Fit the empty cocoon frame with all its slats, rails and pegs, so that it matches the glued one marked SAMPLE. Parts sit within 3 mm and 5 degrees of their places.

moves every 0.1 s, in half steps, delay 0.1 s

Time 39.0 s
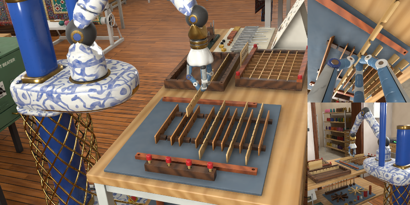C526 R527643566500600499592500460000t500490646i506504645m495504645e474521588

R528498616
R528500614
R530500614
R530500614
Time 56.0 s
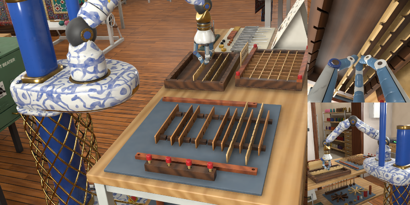C526 R541655655497600502591504460000t500490647i506504646m495504646e482541630

R500510500
R500522500
R500526500
R500524500
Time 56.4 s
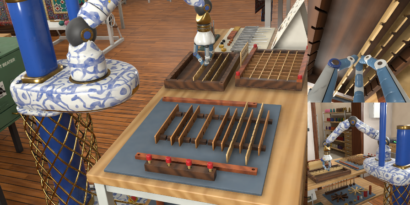C526 R541658655497600502591504460000t500490647i506504646m495504646e484543631

R500516500
hold
hold
Rt500513493i486491490m514491490
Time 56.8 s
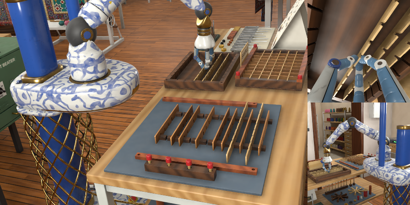C526 R541661655497600502591504460000t500490647i506504646m495504646e484544631

R502498500t500504498i495497497m505497497
Rt500499500i501500500m499500500
R502498498t500499500i501500500m499500500
R502494498t500499500i501501500m499501500
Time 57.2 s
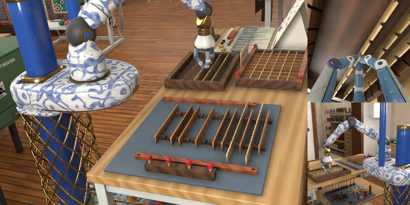C526 R541661655497600502591503460002t500488647i507505646m494505646e484544631

R502490498t500499499i502501499m498501499
R500484500t500496499i505503500m495503500
R498478500t500496499m494503500
R498484500i504502501
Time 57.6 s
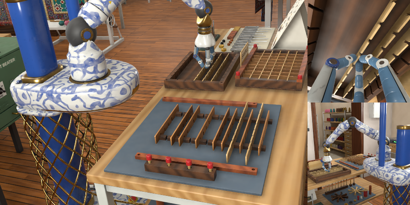C526 R541659655497600502591503460008t500485647i509506646m492506646e484543631

Rt500501500
Rt500501500i502500500
Rm499500500
R500496496i501500500
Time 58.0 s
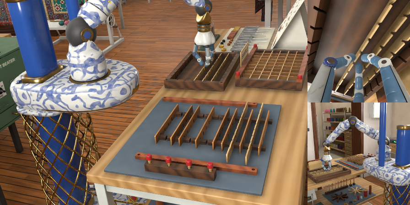C526 R541657655497600502591503460015t500484647i513508646m487508646e483542630

R501474486
R501452468
R503452438
R506464409
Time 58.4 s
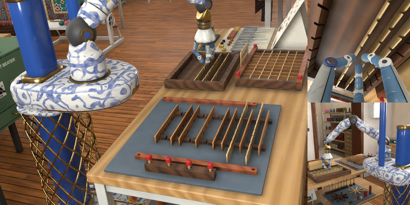C526 R541652652497600502591503460016t500484647i514508646m486508646e482538628

R509480391
R506492385498500500500
R506498383
R506500385
